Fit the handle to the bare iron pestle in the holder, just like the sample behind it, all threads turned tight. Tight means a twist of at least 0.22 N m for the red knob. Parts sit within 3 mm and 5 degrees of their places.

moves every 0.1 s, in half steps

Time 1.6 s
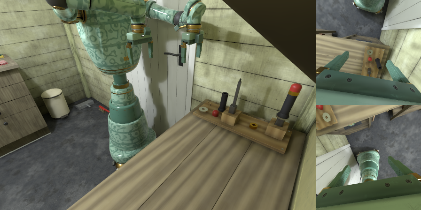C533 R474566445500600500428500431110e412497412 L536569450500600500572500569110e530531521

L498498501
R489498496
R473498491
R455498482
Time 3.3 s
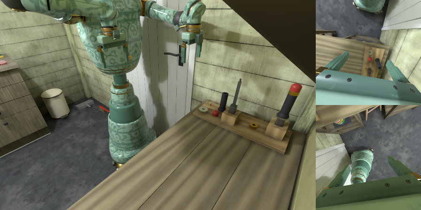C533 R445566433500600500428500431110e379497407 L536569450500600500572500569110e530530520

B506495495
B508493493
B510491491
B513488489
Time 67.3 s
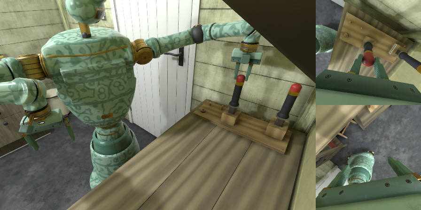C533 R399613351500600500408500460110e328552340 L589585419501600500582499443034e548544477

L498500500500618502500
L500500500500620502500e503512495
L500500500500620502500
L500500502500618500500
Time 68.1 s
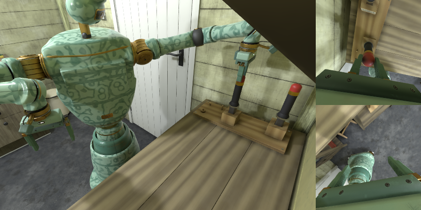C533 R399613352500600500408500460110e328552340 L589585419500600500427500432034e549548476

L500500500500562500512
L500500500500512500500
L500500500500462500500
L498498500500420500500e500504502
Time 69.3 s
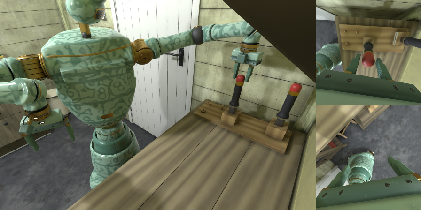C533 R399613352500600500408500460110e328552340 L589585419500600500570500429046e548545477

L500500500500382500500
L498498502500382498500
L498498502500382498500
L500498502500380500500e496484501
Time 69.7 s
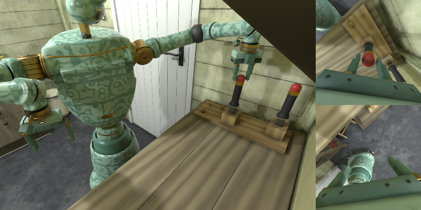C533 R399613352500600500408500460110e328552340 L589585419501600500600499510046e548543477

L500498500500382500500
L498500500500382500500
L498498502500382500500e494478501
L500498502500382500500
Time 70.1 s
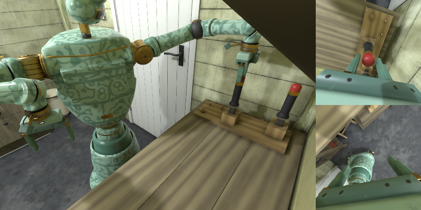C533 R399613351500600500408500460110e328552340 L589585419500600500564500577046e547538477

L500500502500382498500
L500498500500382498500e488466498
L498498500500386500500
L498498502500406500500
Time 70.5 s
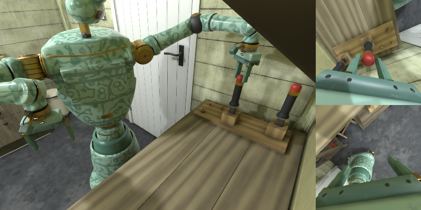C533 R399613351500600500408500460110e328552340 L589585419500600501470499595046e544530476

L500498502500434498500
L500498500498464498500
hold
hold
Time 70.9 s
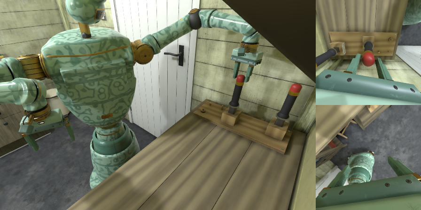C533 R399613351500600500408500460110e328552340 L589585419500600500442501581046e543526475

hold
hold
L500498502500524500477
L500500502500550500500
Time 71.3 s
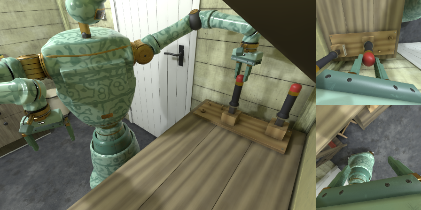C533 R399613351500600500408500460110e328552340 L589585419500600500448500585033e543527475

L500500500500576500500
L498500500500596500500e515540508
L498500500500608502500
L500500502500610500500
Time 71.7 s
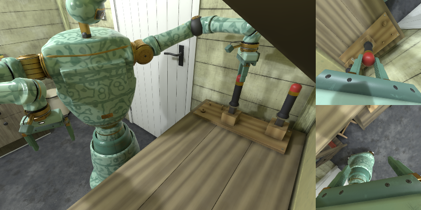C533 R399613351500600500408500460110e328552340 L589585419500600500522500597034e545534477

L498500500500610500500
L498500500500610500500e510530499
L498500500500608500500
L500500502500608500500
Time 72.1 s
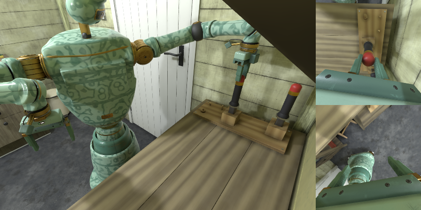C533 R399613351500600500408500460110e328552340 L589585419500600500587500550034e547541477

L500500502500610502500
L498500500500608502500
L498500500500608500500
L498500500500608500500
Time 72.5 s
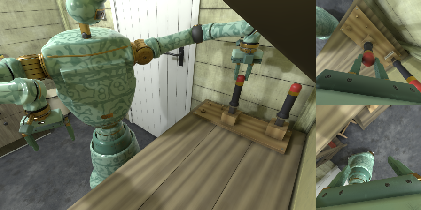C533 R399613351500600500408500460110e328552340 L589585419500600500596500471034e548544477

L500500500500610502500e504518497
L500500500500604502500
L498500502500580500500
L500500502500556500500
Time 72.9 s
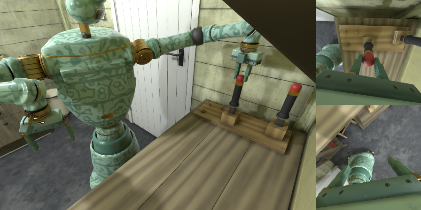C533 R399613351500600500408500460110e328552340 L589585419500600500556500417034e549547477

L500500500500544500500
L500500500500542500500
L500500500500542500500
L500500500500540500500
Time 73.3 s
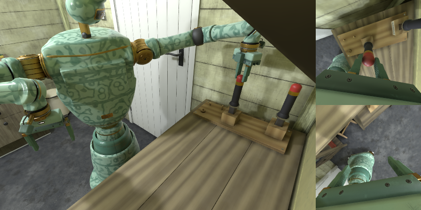C533 R399613352500600500408500460110e328552340 L589585419500600500531500405034e549547477

L500500500500542500500
L500500500500540500500
L500500500500530500500
L500500500500500500500
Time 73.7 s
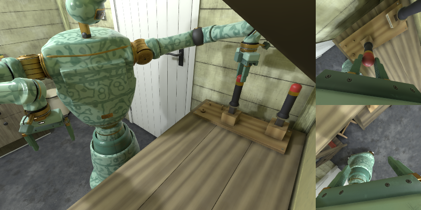C533 R399613352500600500408500460110e328552340 L589585419500600500505500400034e549547477

hold
hold
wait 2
L500500500500502500500
L500500500500514500500
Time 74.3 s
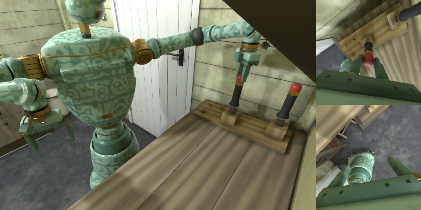C533 R399613351500600500408500460110e328552340 L589585419500600500508500400034e549547476

L500500502500530500500
L500500500500536500500
L498500500500536500500
L498500500500524500500
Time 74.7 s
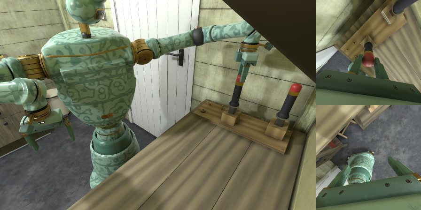C533 R399613351500600500408500460110e328552340 L589585419500600500485500401034e549547476

hold
hold
L500500500500518500500
L500500500500538500500
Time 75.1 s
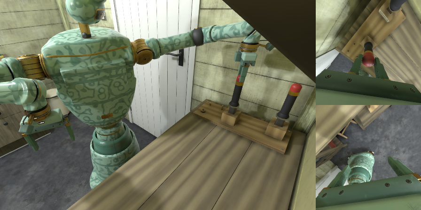C533 R399613352500600500408500460110e328552340 L589585419500600500480500402034e549547476

L500500500500544500500
L500500500500542500500
L500500500500494500500
L500500500500476500500
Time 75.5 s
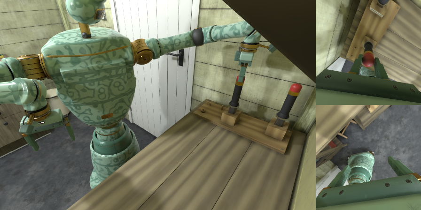C533 R399613352500600500408500460110e328552340 L589585419500600500455500411034e549547476

hold
hold
hold
L498500502500514500500
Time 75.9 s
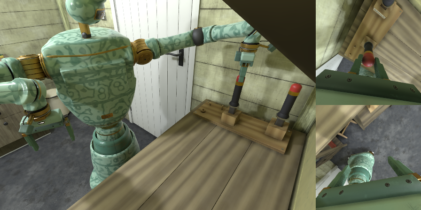C533 R399613351500600500408500460110e328552340 L589585419500600500464500407033e549547476

L498500502500530500500
L500500500500536500500
L500500500500536500500
L500500500500524500500
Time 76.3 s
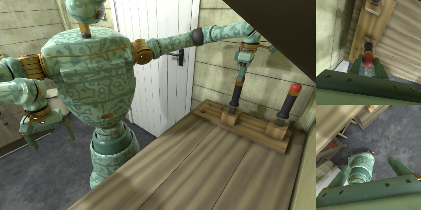C533 R399613351500600500408500460110e328552340 L589585419500600500442500419034e549547476

hold
hold
L498500500500502500523
hold
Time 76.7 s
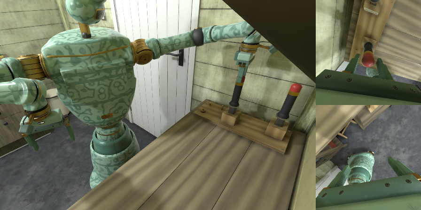C533 R399613351500600500408500460110e328552340 L589585419500600500441500420057e549547476

hold
hold
L500494502
L500480502
L500462500
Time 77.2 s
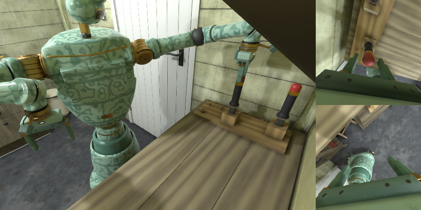C533 R399613351500600500408500460110e328552340 L589584419500600500440500420056e549547476

L498444500
L498430500
L500430500
L500438500
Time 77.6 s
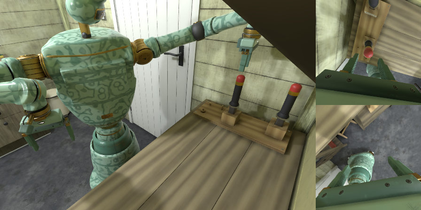C533 R399613351500600500408500460110e328552340 L589570419500600500440500420056e548539473

L500452502
L498466502
hold
L500496500
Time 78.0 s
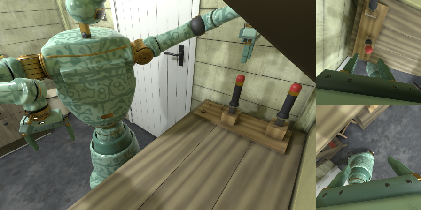C533 R399613351500600500408500460110e328552340 L589562419500600500440500420056e546533471

L500500500
hold
hold
hold
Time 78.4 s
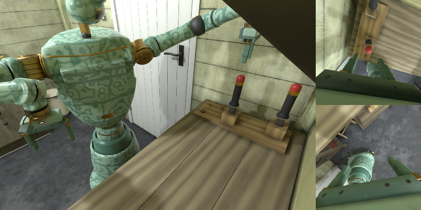C533 R399613351500600500408500460110e328552340 L589562419500600500440500420056e546533471

hold
hold
hold
hold
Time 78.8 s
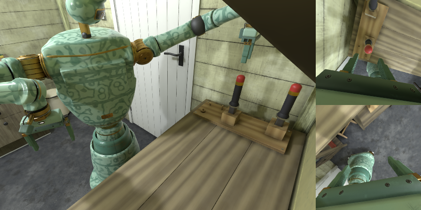C533 R399613351500600500408500460110e328552340 L589562419500600500440500420056e546533471

done
